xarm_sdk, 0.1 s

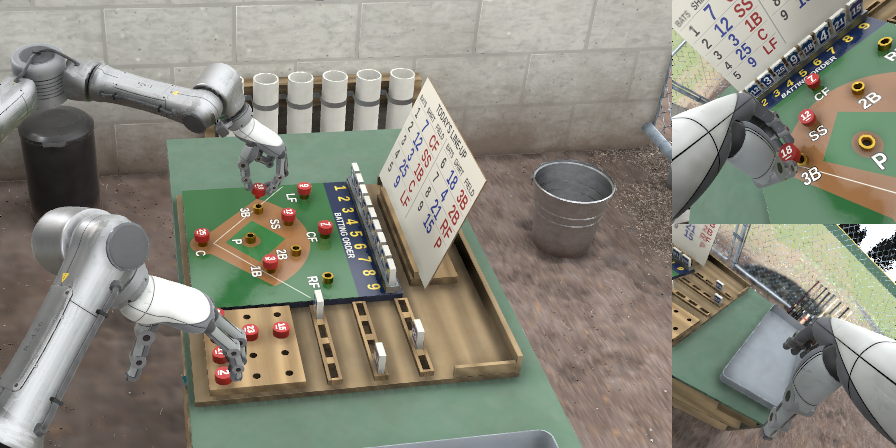R 494 -301 1190, 0 0 -100, 100 0 0, 104, tips 9 -10 133, 25 112 135, 7 113 135, -11 113 131. L 682 472 943, -13 0 -99, -99 0 13, 22, tips 15 -31 134, 26 -69 135, 7 -69 135, -11 -46 60. Base. Camera 474 -1216 2039, 18 80 -57, 98 -18 5
right.set_servo_cartesian([493.5, -300.6, 1190.3, -179.9, 0.0, 90.0])
right.set_gripper_position(850)
right.move_thumb(8.8, -10.0, 133.1)
right.move_index(24.9, 112.3, 134.9)
right.move_middle(6.5, 112.7, 135.3)
right.move_ring(-11.4, 113.1, 131.3)
left.set_servo_cartesian([681.8, 472.4, 942.9, 172.3, 0.1, -90.0])
left.set_gripper_position(177)
left.move_thumb(15.4, -31.0, 133.7)
left.move_index(26.1, -69.1, 135.5)
left.move_middle(6.5, -68.6, 135.1)
left.move_ring(-10.7, -46.2, 60.1)
base.move(0.0, 0.0, 0.0)

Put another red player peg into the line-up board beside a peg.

right.move_thumb(8.8, -9.9, 133.1)
left.set_servo_cartesian([682.4, 471.9, 942.7, 172.4, 0.1, -90.0])
left.set_gripper_position(53)
left.move_thumb(15.4, -52.1, 126.9)
left.move_index(24.1, -57.9, 131.8)
left.move_middle(6.3, -60.5, 131.8)
left.move_ring(-10.7, -46.0, 60.4)
base.move(0.1, 0.0, 0.0)
